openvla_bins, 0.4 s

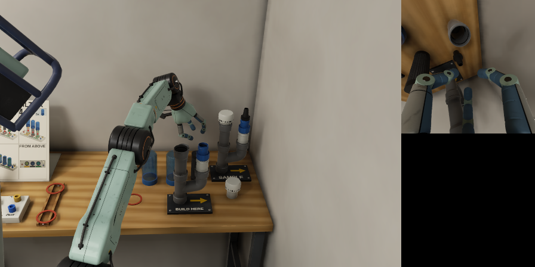R -22 -7 1510, 39 65 65, 59 -72 37, 42, tips 0 -29 147, 25 15 147, -25 14 147. Base. Camera 896, 4 -87 -50

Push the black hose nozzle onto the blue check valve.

147 160 138 134 131 126 74 128 128 128 128 128 128 128 128 128 128 128 128
